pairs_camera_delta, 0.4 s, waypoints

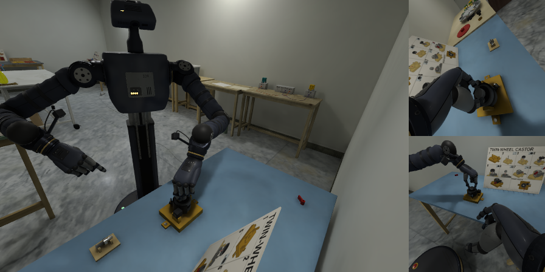R -390 106 658, 32 50 81, 82 29 -50, 45, tips 15 5 124, 15 88 125, 6 43 74, -10 40 66, -21 39 59. L -74 204 631, -4 90 44, 45 -38 81, 10, tips 16 -28 124, 15 -64 125, 7 -44 66, -10 -41 58, -21 -40 53. Base. Camera 549, 5 -90 -44

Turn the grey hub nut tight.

R: position x=+0 y=+0 z=+0 thumb thumb_x=+0 thumb_y=+0 thumb_z=+0 index index_x=+0 index_y=+0 index_z=+0 middle middle_x=+0 middle_y=+1 middle_z=-1 ring ring_x=+0 ring_y=+0 ring_z=+0 little little_x=+1 little_y=+0 little_z=+0 | L: position x=-2 y=+0 z=-1 rotation rx=-2.1 ry=+42.7 rz=+21.5 grip=-10 thumb thumb_x=+0 thumb_y=-12 thumb_z=-3 index index_x=+2 index_y=+12 index_z=-3 middle middle_x=+0 middle_y=-1 middle_z=-4 ring ring_x=-1 ring_y=-1 ring_z=-2 little little_x=+0 little_y=-1 little_z=-2 | base forward=+0 left=+0 turn_left=+0.0
